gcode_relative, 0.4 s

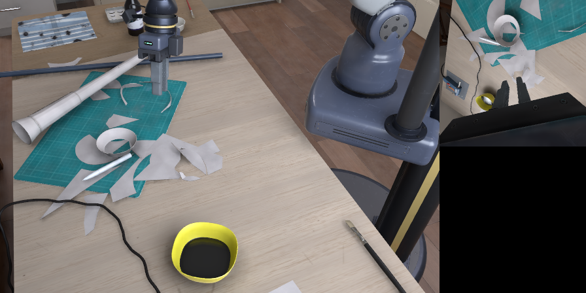R 449 344 925, -6 28 -96, 13 -95 -29, 19. Camera 22 963 1452, 30 -66 -69, -91 -42 1

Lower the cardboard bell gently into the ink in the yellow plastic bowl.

G91 G1 X78.5 Y-22.9 Z-45.0 A6.6 B0.4 C3.3 S18.7
